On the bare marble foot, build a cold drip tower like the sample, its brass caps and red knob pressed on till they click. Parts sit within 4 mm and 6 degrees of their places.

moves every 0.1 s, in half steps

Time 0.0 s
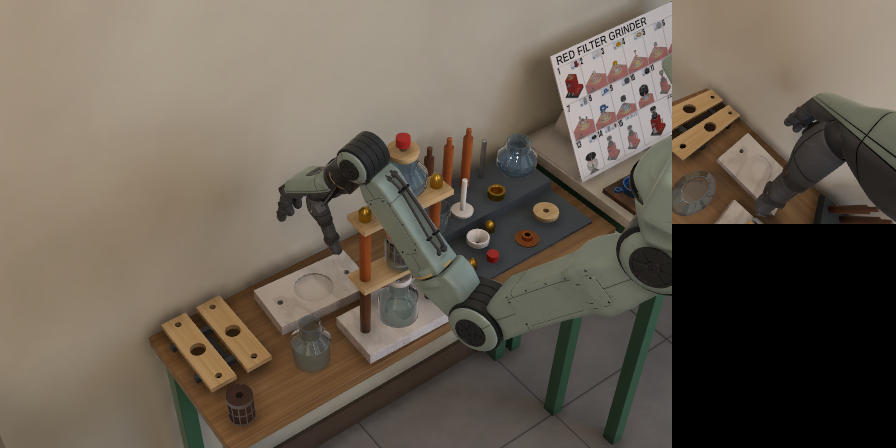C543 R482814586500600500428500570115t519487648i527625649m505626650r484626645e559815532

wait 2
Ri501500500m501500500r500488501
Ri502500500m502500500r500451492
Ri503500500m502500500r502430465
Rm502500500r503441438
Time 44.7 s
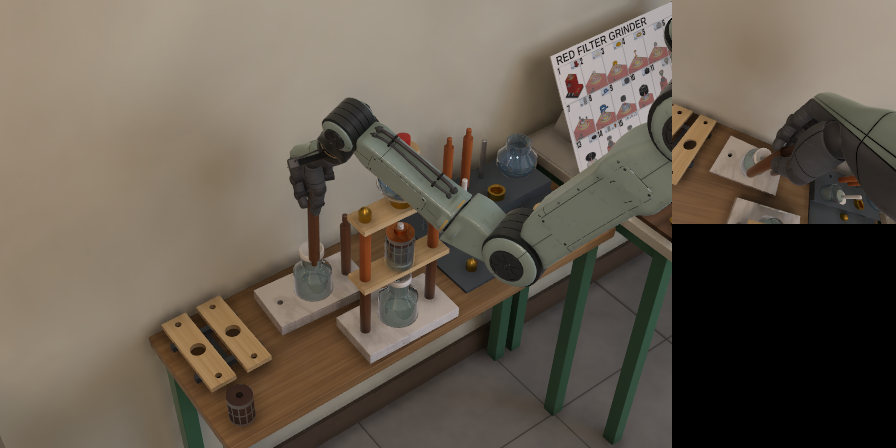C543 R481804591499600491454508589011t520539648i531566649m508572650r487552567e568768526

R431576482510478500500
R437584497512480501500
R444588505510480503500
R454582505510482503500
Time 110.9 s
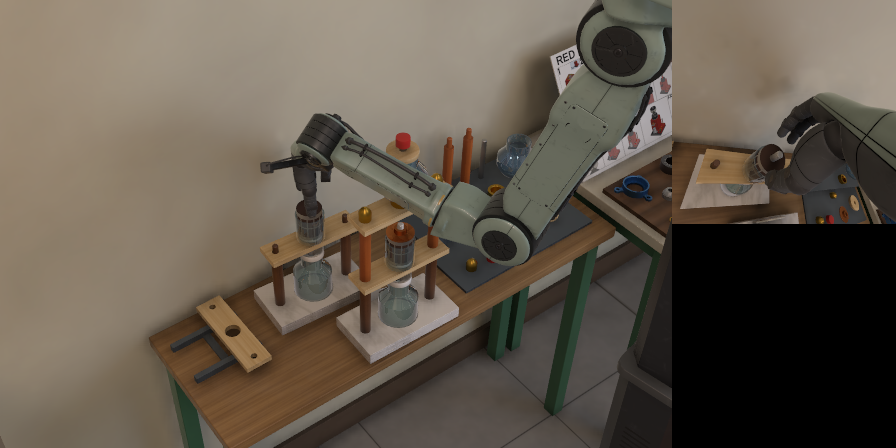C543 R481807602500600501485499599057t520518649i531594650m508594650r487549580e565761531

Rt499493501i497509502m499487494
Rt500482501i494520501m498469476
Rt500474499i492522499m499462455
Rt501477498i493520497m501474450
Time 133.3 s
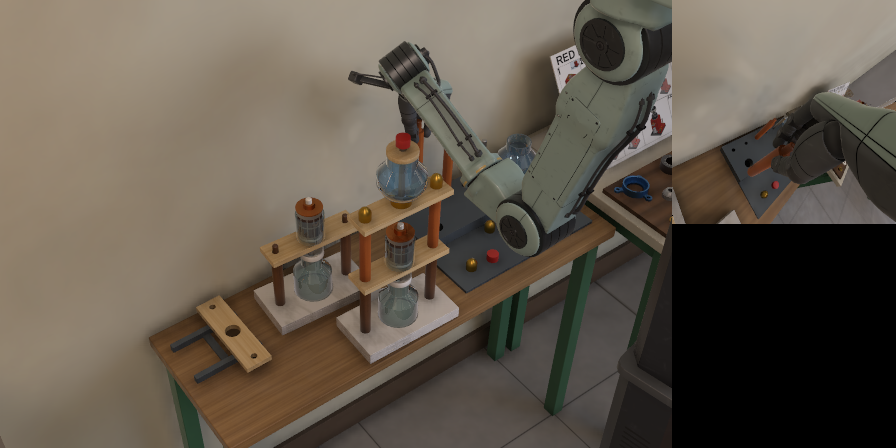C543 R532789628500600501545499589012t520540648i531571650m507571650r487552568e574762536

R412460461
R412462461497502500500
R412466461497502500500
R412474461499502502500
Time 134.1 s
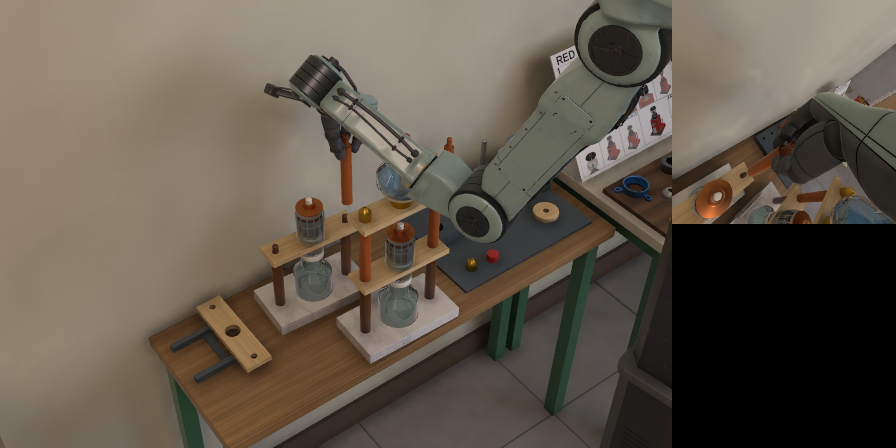C543 R499786612500600500549500587012t520540648i531571650m507571650r487552568e556757539

R497532500
R502510501
hold
hold
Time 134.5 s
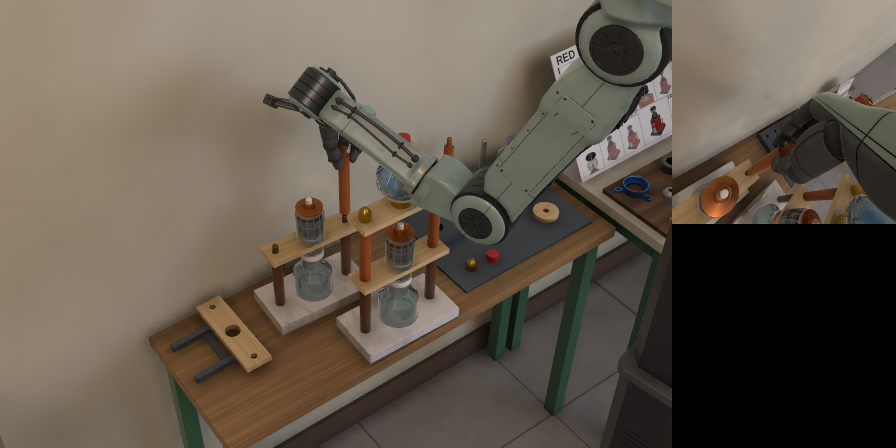C543 R498792612499600500549500587012t520540648i531571650m507571650r487552568e557757538

R500500500
R500502500503500500500
R500504497504500501500
R500506497
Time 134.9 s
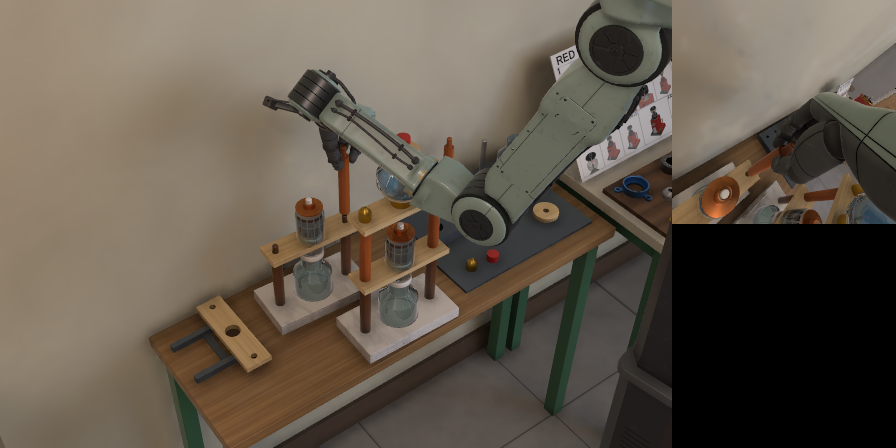C543 R498792612499600501549499587012t520540648i531571650m507571650r487552568e557758537

R501508498
R500510500
R500512500
R500512500
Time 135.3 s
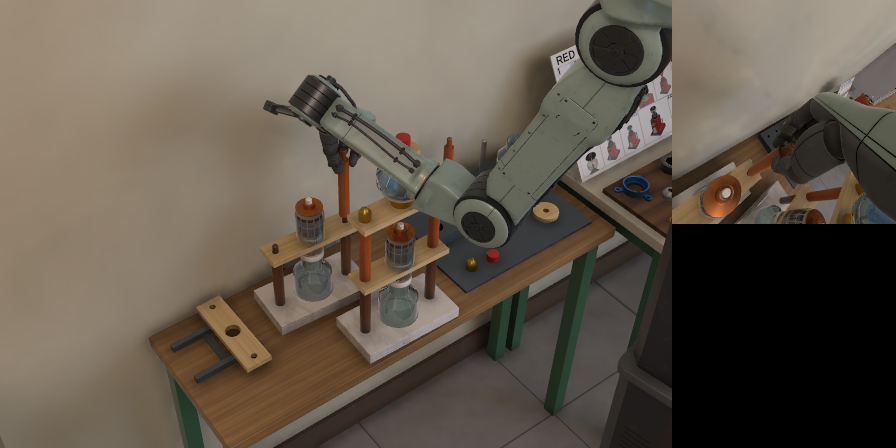C543 R498794612499600502549499587012t520540648i531571650m507571650r487552568e558758537

R500510500
R500510500
R500510500t500517495i498490496m501492497
R500510500
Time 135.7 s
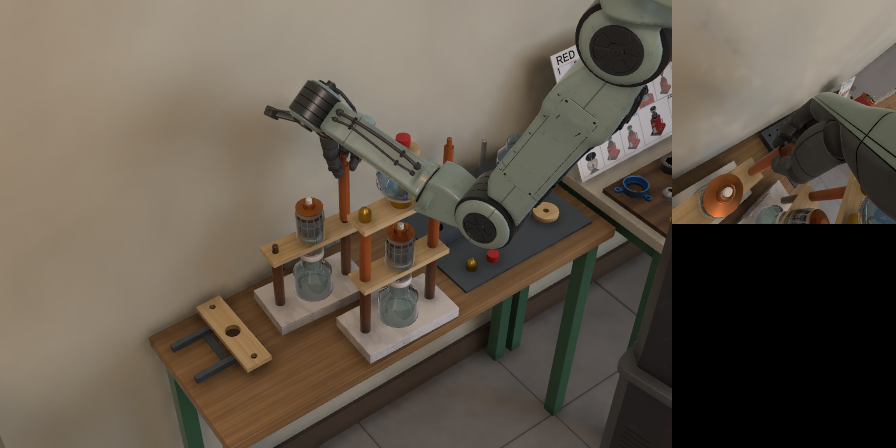C543 R498797612499600502549499587012t520540648i531571650m508571650r487552568e558758537

R500510500
R500510500
R500506500
hold
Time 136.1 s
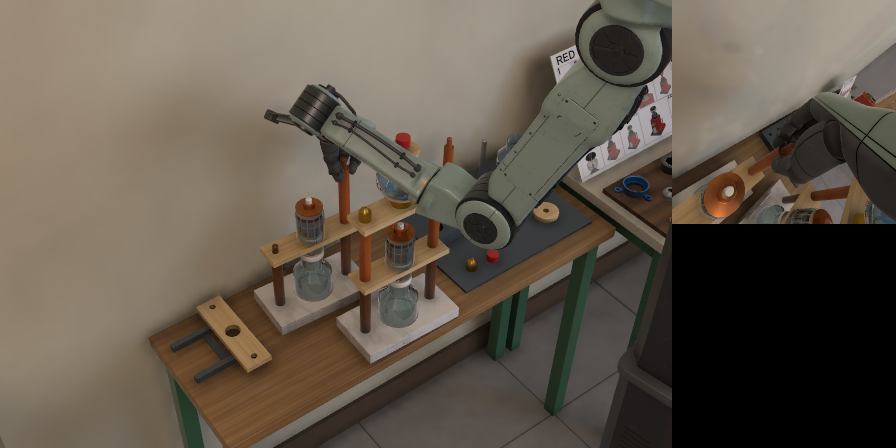C543 R498799612499600502549499587012t519540649i531570650m509571650r487552568e558758537

hold
Rt502516495i498491497m499493497
R500498500t501507498i499496499m500497499
Rt500499500i500501500m501500500
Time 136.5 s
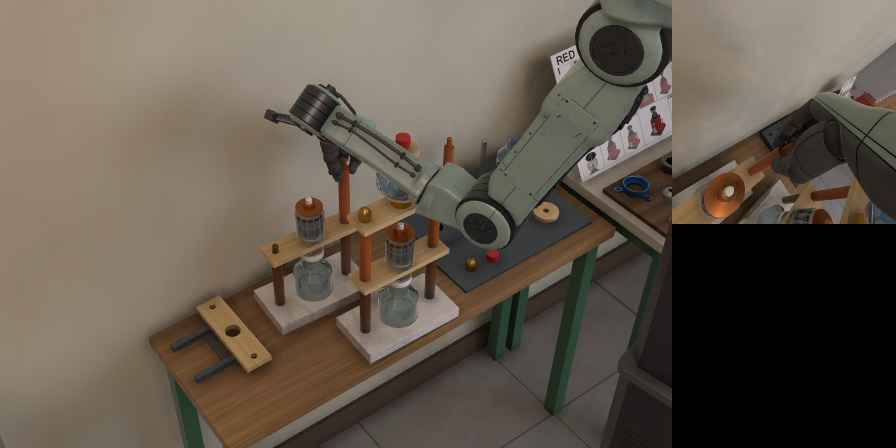C543 R498799612499600502549499587012t519540649i531570650m508571650r487552568e558758536

Rm500501500
Rm500501500
Rt500500499i500501500m500501500
Rt500499500i500502500m500502500
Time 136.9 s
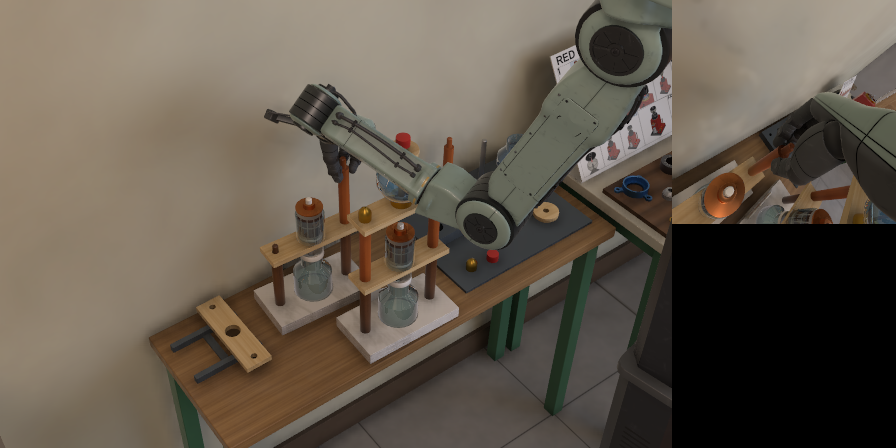C543 R498799612499600502549499587016t519537649i531572650m508573650r487552568e558758537

R500498500t500495500i500506500m500506500r500499502
R500494500t500493500i499508499m500508499r500498506
R500486500t500495500i499506500m500505500r500499506
R500462500t500498500r500499507
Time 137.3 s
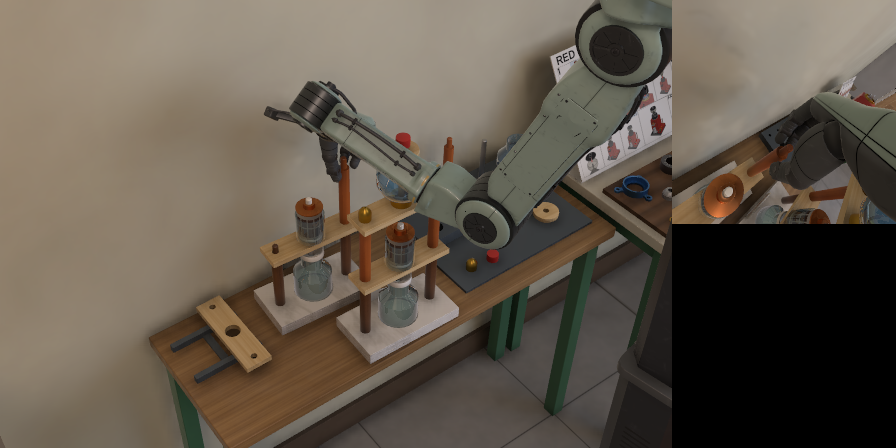C543 R498796612499600502549499587030t519531649i531580650m509580650r487550573e558758537

R503440500r500499506
R519430505t501501500
R540434510r500499503
R567472518
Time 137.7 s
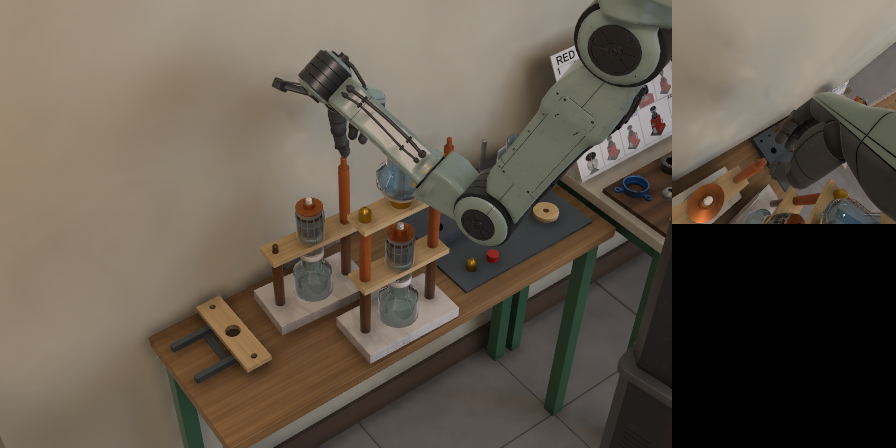C543 R504782613498600502549499587029t520532649i531581650m509580650r487548579e558758538

R587512524500500497500
R596530525
R598530527
R595530534
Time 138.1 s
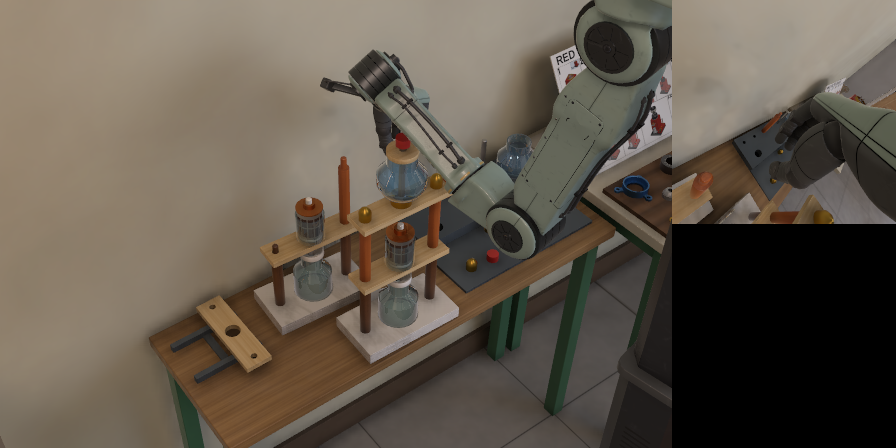C543 R525788619499600502549499587029t520532649i531581650m509580650r487548580e571762535

R589532542
R580534553
R572534564
R562534574
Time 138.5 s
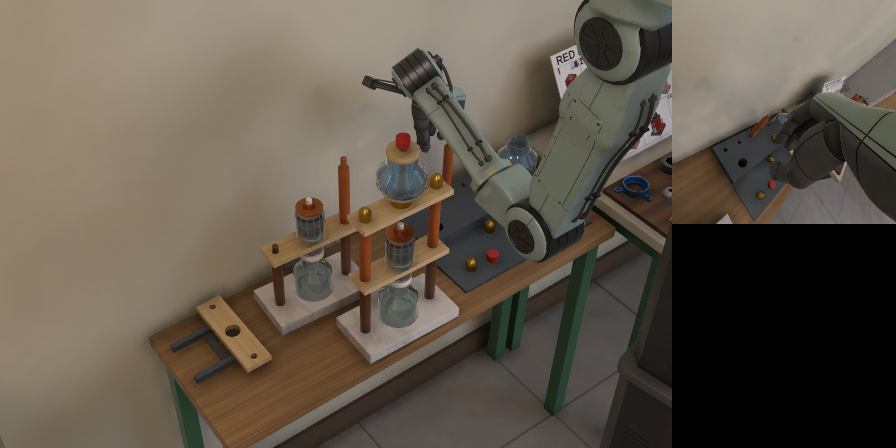C543 R542795632499600501549499587029t520532649i531581650m509580650r487548580e578763534

R551532584
R538530592500502500500
R527530596
R521530599501500498500
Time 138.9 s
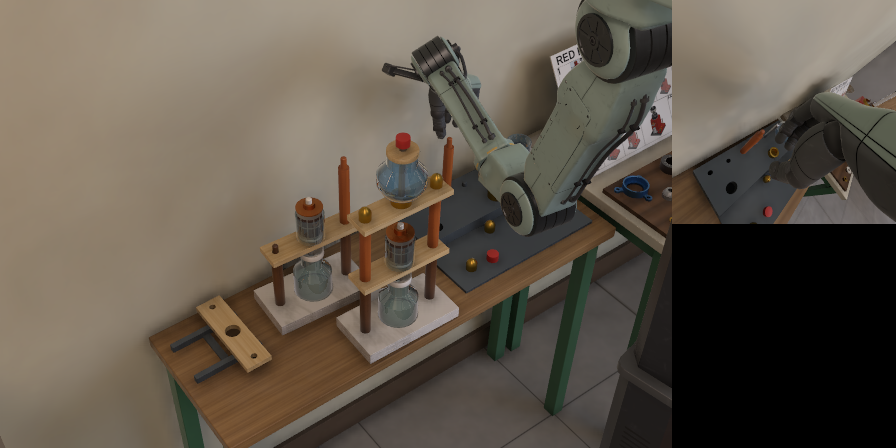C543 R551802652499600500549500587029t520532649i531581650m509580650r487548580e577760545

R519532597
R516544588
R514560571
R507562543
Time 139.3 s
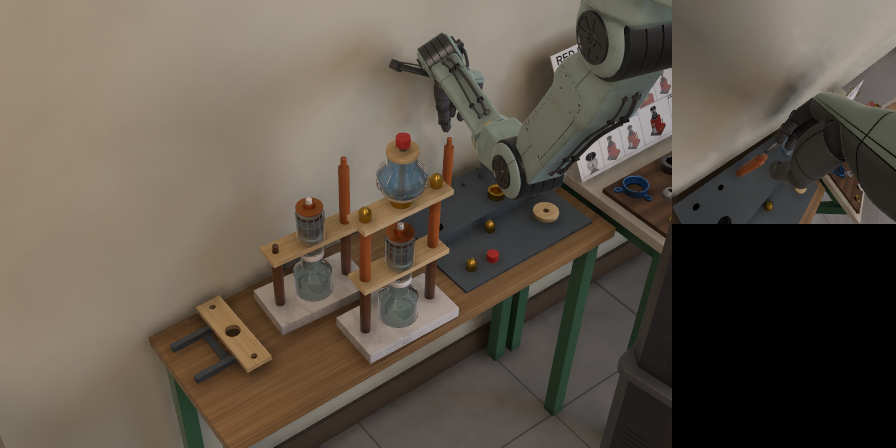C543 R555814670500600500549500587029t520532649i531581650m509580650r487548580e574754560

R501552518
R499530504
hold
R498500499
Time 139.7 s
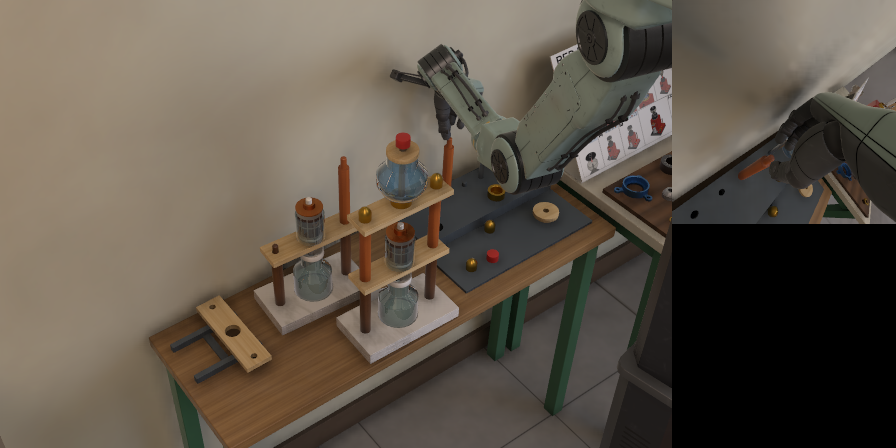C543 R555819671500600501549499587029t520532649i531581650m509580650r487548580e574753562

hold
hold
hold
R497506500
R496516499
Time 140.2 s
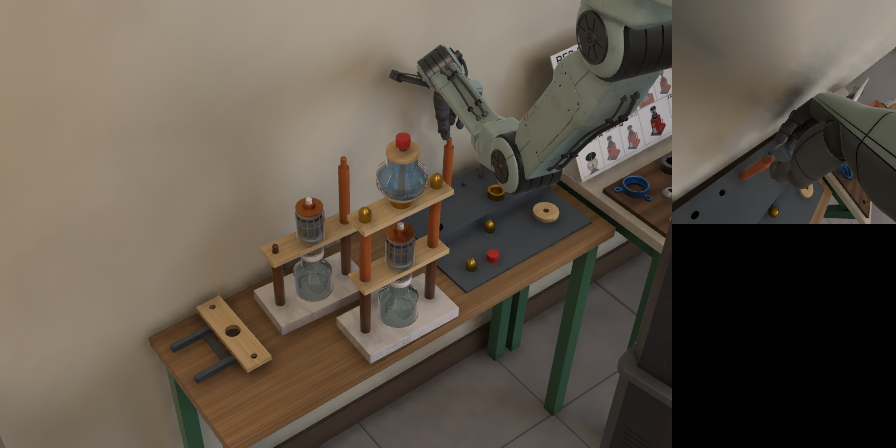C543 R554820671500600501549499587029t520532649i531581650m509580650r487548580e574753562

R497536500
R499554502498500499500
R500558500
R500550500
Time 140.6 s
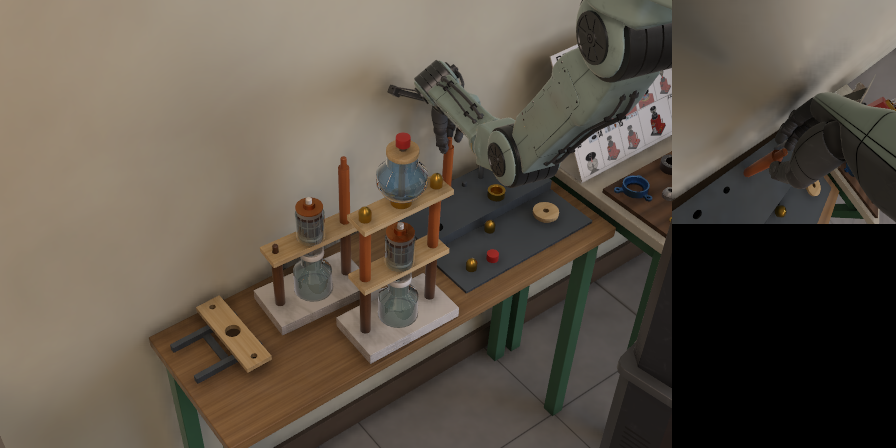C543 R554828671501600500549500587029t520532649i531581650m509580650r487548580e572751565

R500530497
R500508500
hold
R500498500
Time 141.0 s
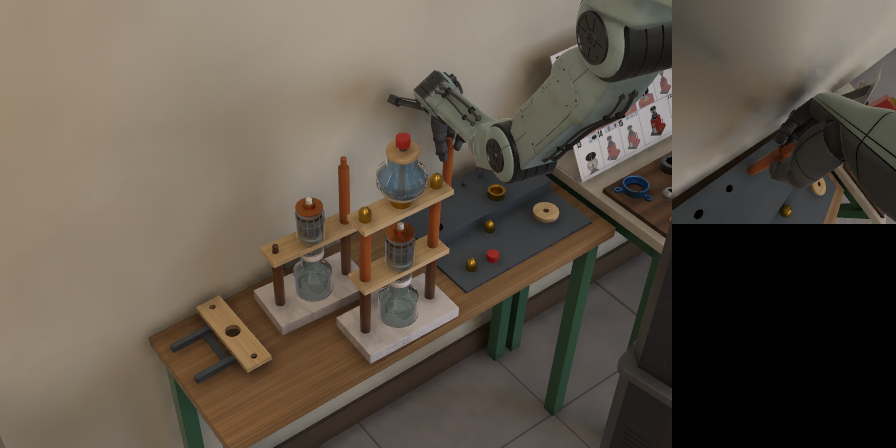C543 R554834671501600500549499587029t520532649i531581650m509580650r487548580e572751566

Rt500501500i500498500m500498500
Rt500504500i500495500m500494500
Rt500504500i500495500
Rt500504500i500495500m500494500
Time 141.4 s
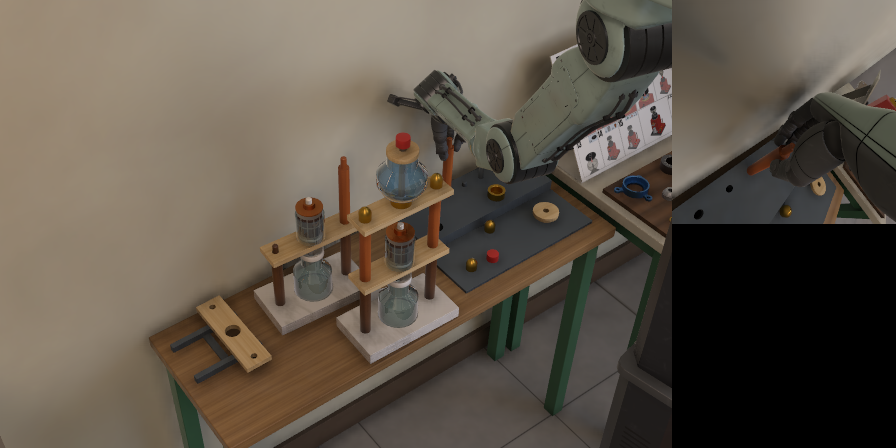C543 R554834671501600500549499587021t520536649i531576650m509575650r487548580e572751566

Rt500504500i500495500m500494500
Ri500495500m500494500
Rt499499500i500494500m500499499
Ri500494500
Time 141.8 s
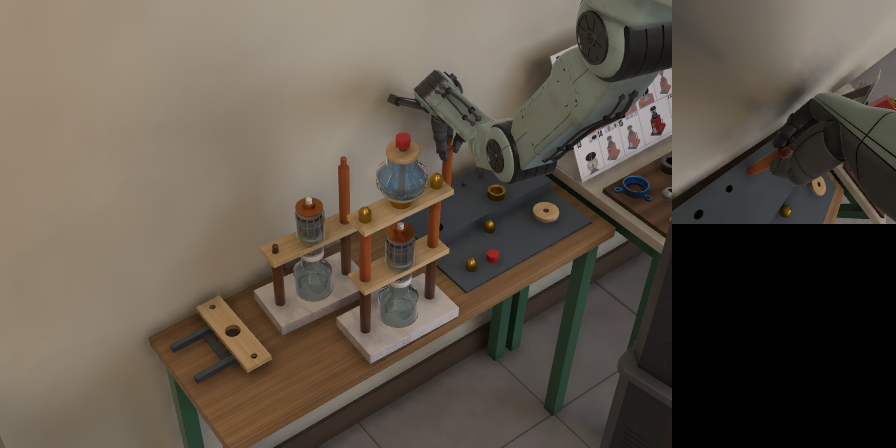C543 R554834671501600500549499587016t520536649i531570651m509571650r487548580e572751566

Rt500506499i500498499m499496499
Rt501514497i499497498m499493498r500500497
R500496500i499498498r500500496
R500478500t502513496i499496498m500493497
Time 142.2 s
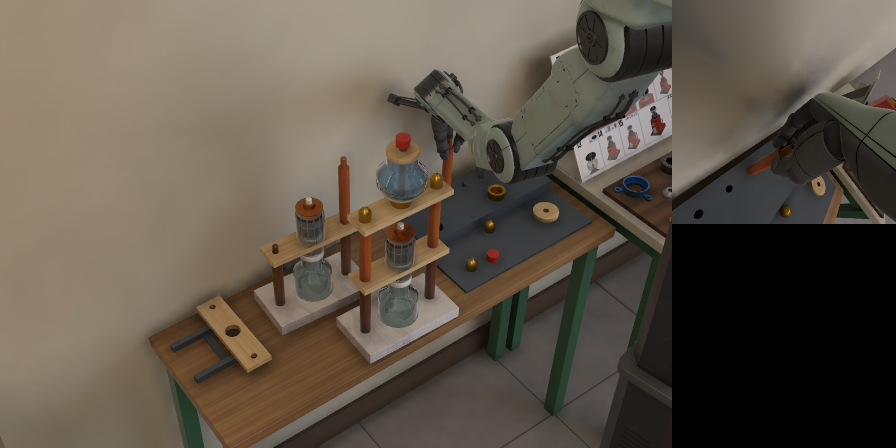C543 R554833671501600500549499587013t520538649i531571650m508570650r487548576e572751565

R500458497i499494498r500500496
R492442481499498502500t501512496
R482434461498498503500t500514496i499493498m499492496r500500497
R474436442498500503500t500516495i498492497m499491496r500501497
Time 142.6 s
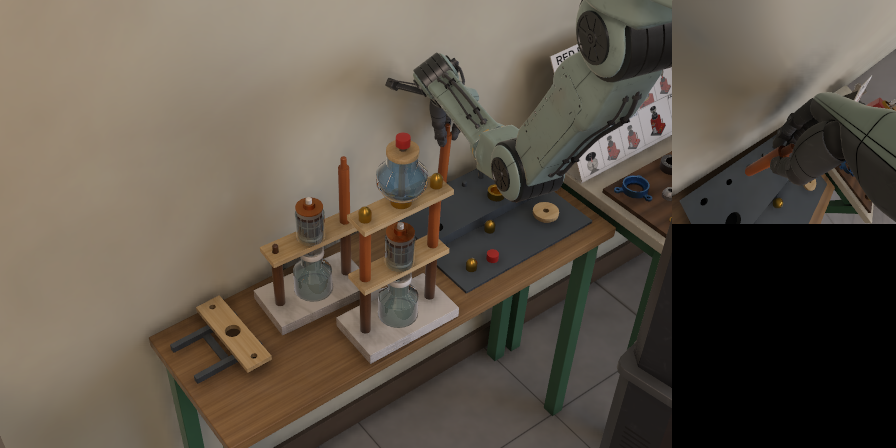C543 R551820665499600500548501588012t521539648i531570650m508570650r487548573e574755559

R464444428496498505500t500517495m499490496r500501497
R462448421496498505500r500501497
R462448421496498505500m500491496r500501497
R462450421496498505500
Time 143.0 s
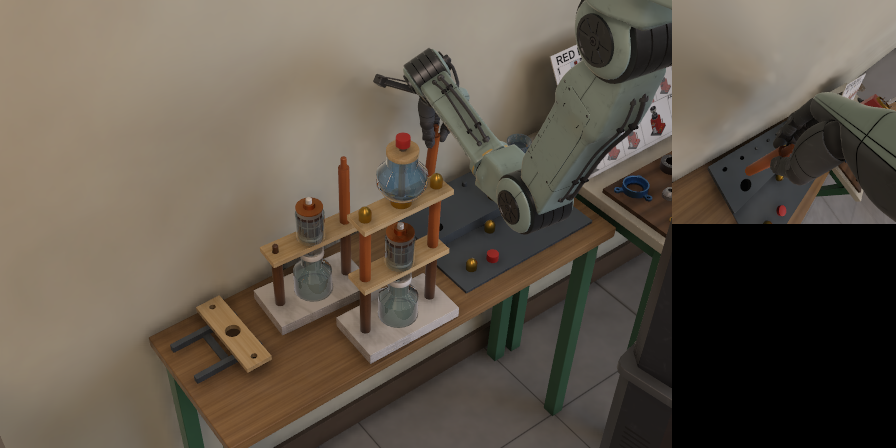C543 R543808648495600499547503588012t521539648i530570649m507570650r487550569e575760546

R462450421494498505500
R459450421494498505500r500502499
R455452423494498505500
R451456422492498507500
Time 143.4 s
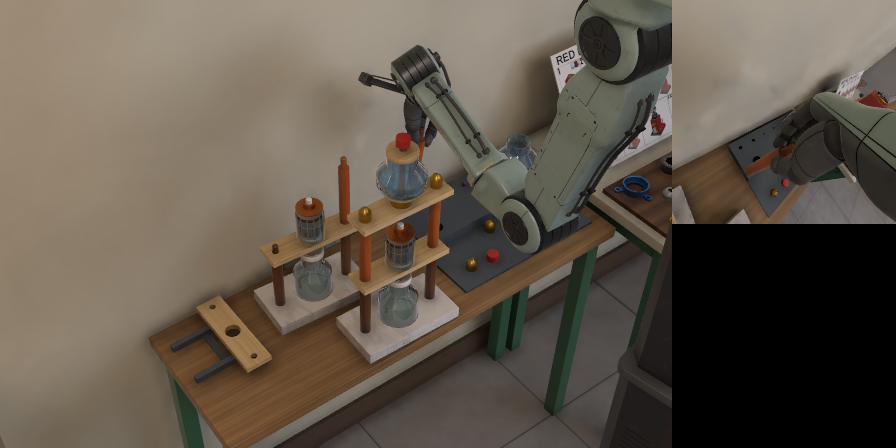C543 R534797630491600496545508589012t521539648i530570649m508570650r487552567e576762537

R447458424491496508500
R443462426488496509500
R438464430488496509500
R431468435487496510500
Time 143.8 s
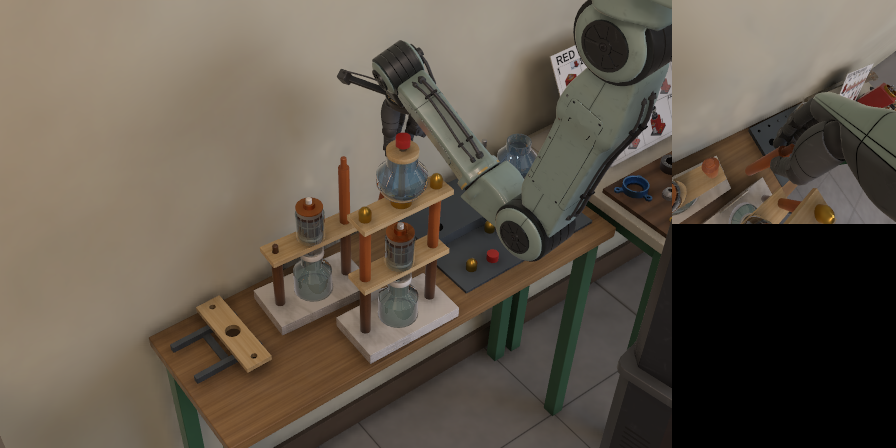C543 R521788614485598489542517589012t521539648i530570649m508570650r487552567e574763534

R426472436486496512500
R423476439486496512500
R422480441486496512500t499517495i499493498m500490496
R417484444487498510500
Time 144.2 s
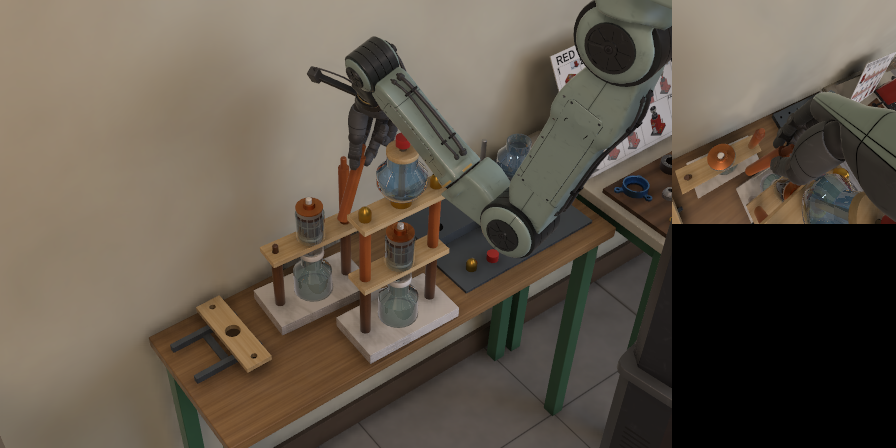C543 R503783600477595479538528588012t521539648i531570650m508570650r487552567e568761535

R412488448490498507500
R407494454498500499500
R404502465507504490500
R405510476514506485500
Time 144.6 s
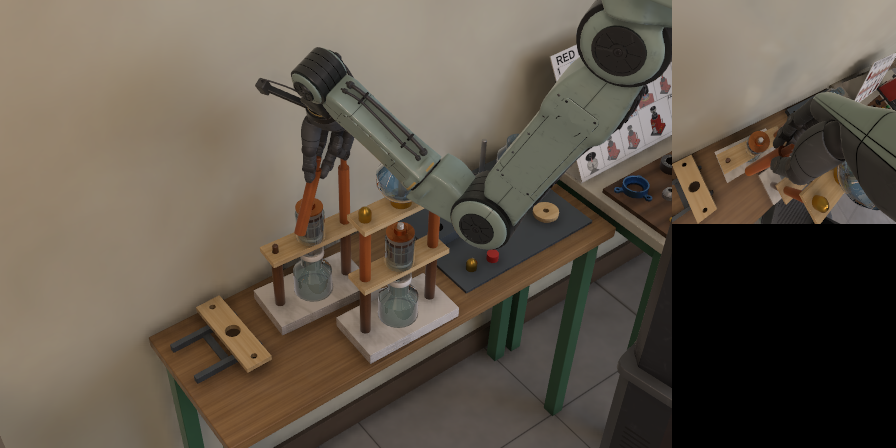C543 R483783591480596481540525588012t520539648i531570650m508570650r487552567e556758536

R412516486519506479500
R423518492521508479500
R434518495520508480500
R447522497516504485500
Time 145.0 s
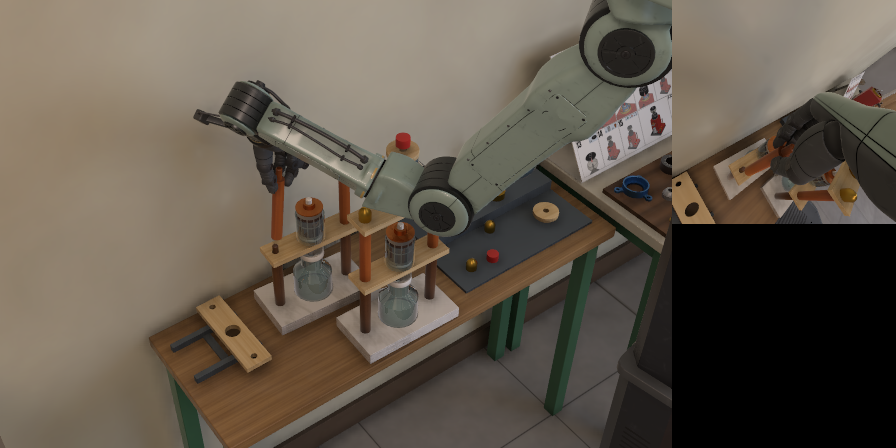C543 R467787590496600497548505588012t520539648i531570650m508570650r487552567e539749535

R468528499512502491500
R488528499505502496500
R497514500
hold
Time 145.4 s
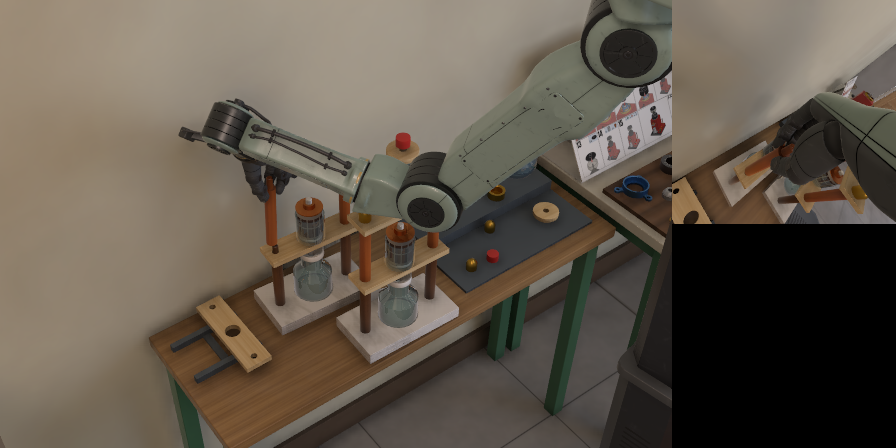C543 R464792590500600500549500587012t520539648i531570650m508570650r487552567e534746534

hold
Rt498516495m499489495
hold
R502500501500500497500
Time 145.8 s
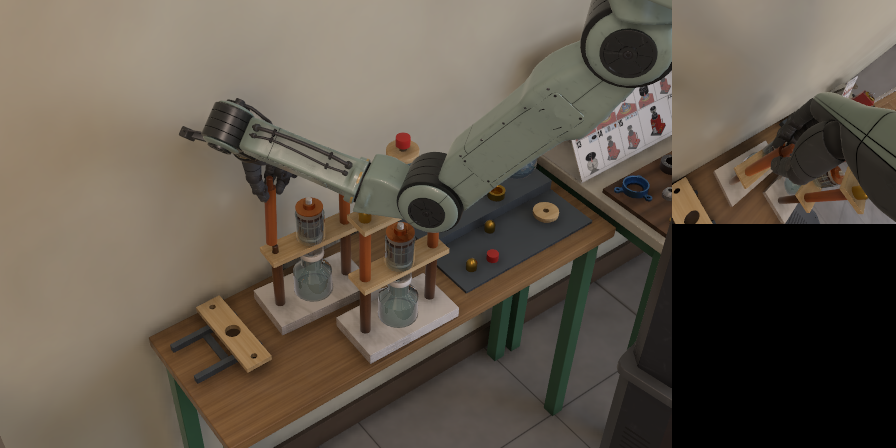C543 R464792590499600500549500587012t520539648i531570650m508570650r487552567e534747534

R500498503499500494500
R500498503499500494500
R499500502
hold
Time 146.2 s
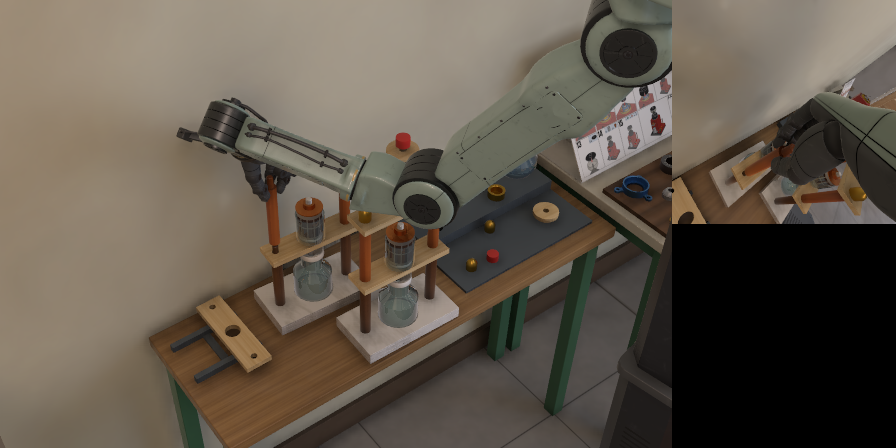C543 R464792591503600500549499587012t520539648i531570650m508570650r487552567e533745535

hold
hold
R500500500501500498500
R499502502
R499506502
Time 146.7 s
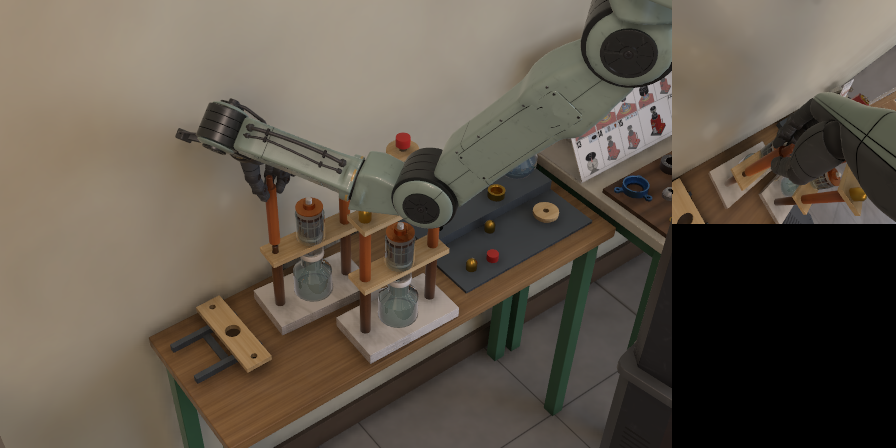C543 R464792591503600500549498587012t520539648i531570650m508570650r487552567e532745535

R500508500m500488494
R501510498
R500512500
R500512500
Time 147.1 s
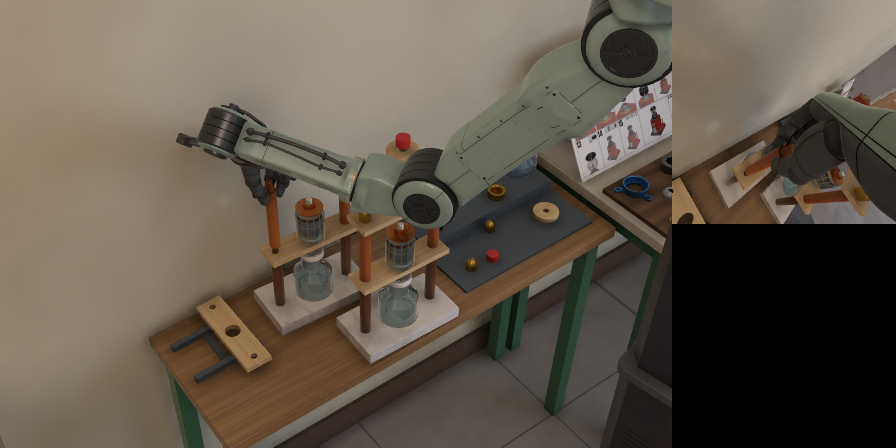C543 R464794591503600500549498587012t520539648i531570650m508570650r487552567e532745535

R500510500
R500510500
R502510501
R502510501
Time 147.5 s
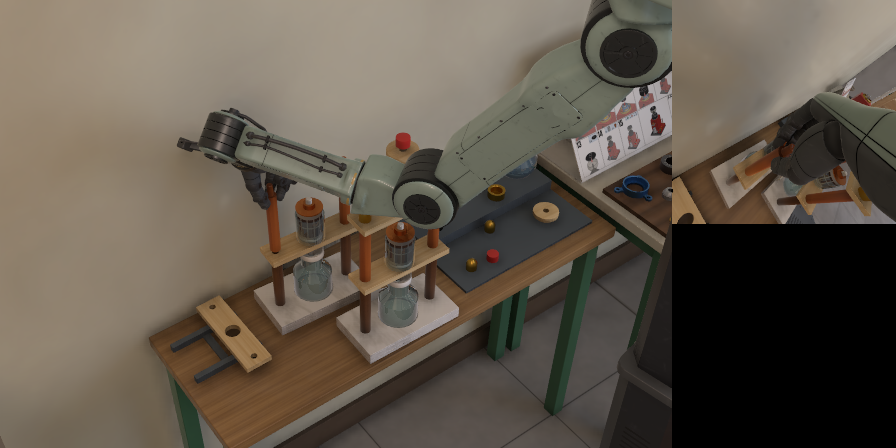C543 R464797591504600500549498587012t520539648i531570650m508570650r487552567e533745535

R500510500
R500510500
R500508500
hold
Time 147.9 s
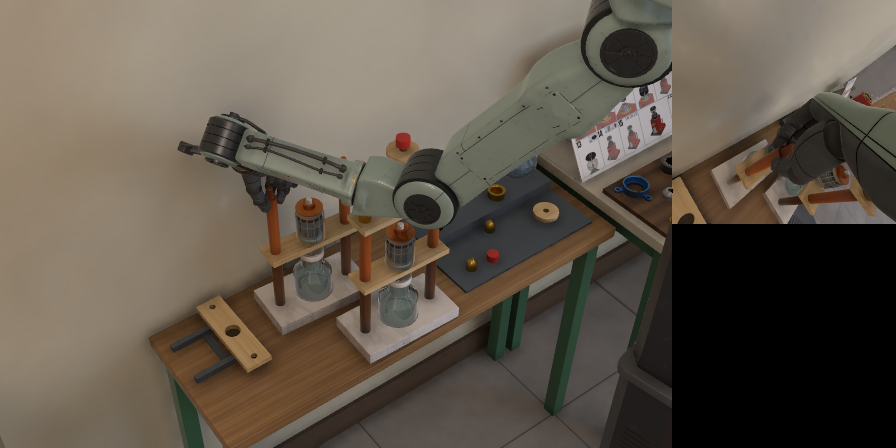C543 R464799591503600500549498587012t520539648i531570650m508570650r487552567e533745535

hold
Rt499511497i499496499m499492496
R500500500t500503499i500499500m500497499
Rt500499500i500501500m500501500
hold
Ri500501500m500501500
Rt500499500i500501500m500501500
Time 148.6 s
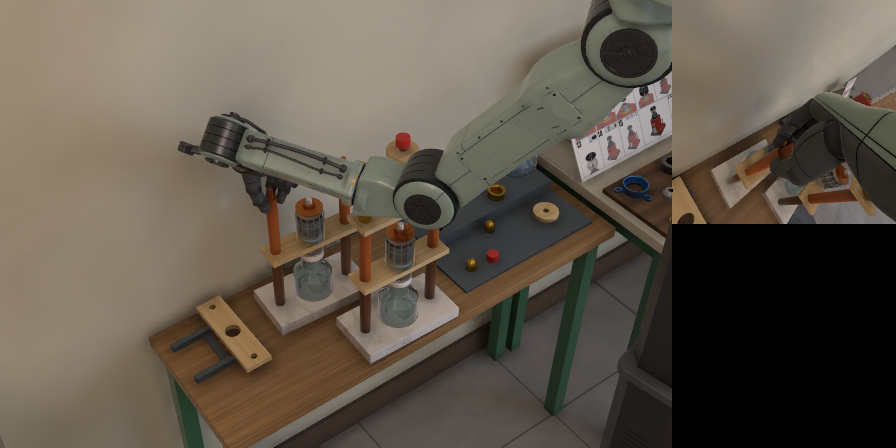C543 R464799591503600500549498587016t520536649i531572650m508571650r487552567e533745535

Rt500497500i500503500m500504500
R500498500t500493500i500509500m500510500r500498504
R500494500t500490500i500511500m500513500r500499506
R500484500t500490500i500512500m500512500r500499506
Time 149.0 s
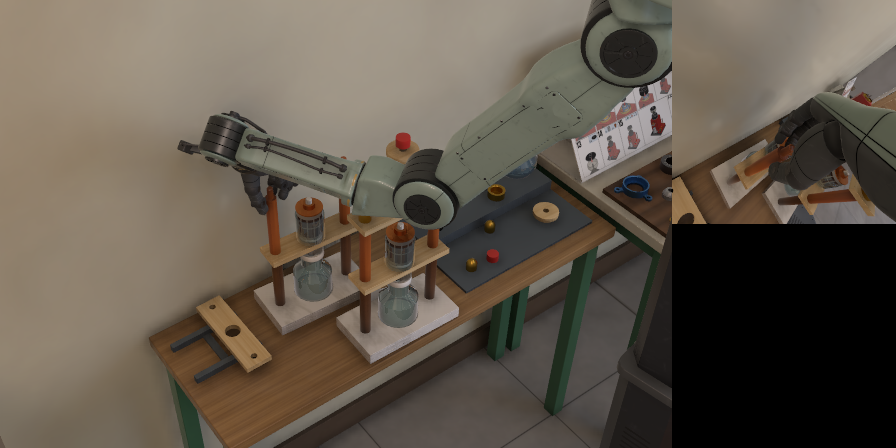C543 R464798591503600500549498587035t520528649i531581650m508583650r487551572e533745535

R500460500t500490500i500511500m500510500r500499507
R497436498t500490500i500511500m500510500
R484428485t500489500i500511500m500510500r500498505
R468434473t500493500
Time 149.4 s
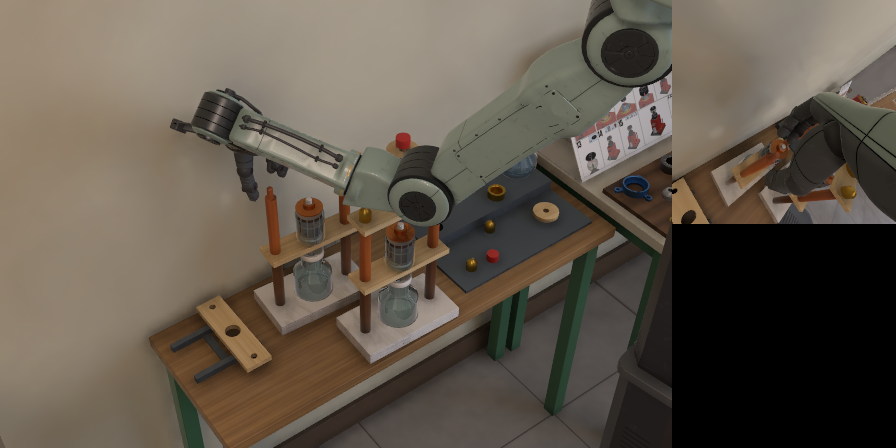C543 R462784589503600501549498587060t520516649i531595650m508595650r487549579e531744535

R453466459502506501500t500497500
R446498452505516504500
R451512455507524508500
R461510465506530512500
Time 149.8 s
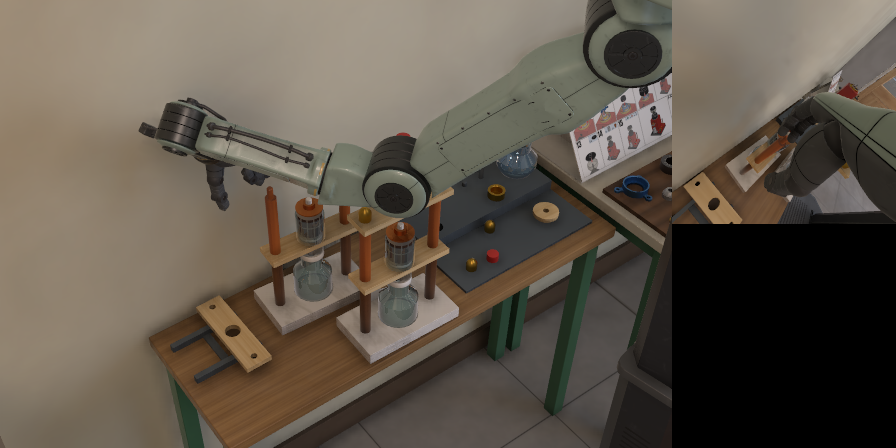C543 R451783579499600505561497579064t520514649i531597650m508597650r487548580e521736532

R467508470508532513500
R469506469508532513500
R469508469506530512500
R469508471506526509500
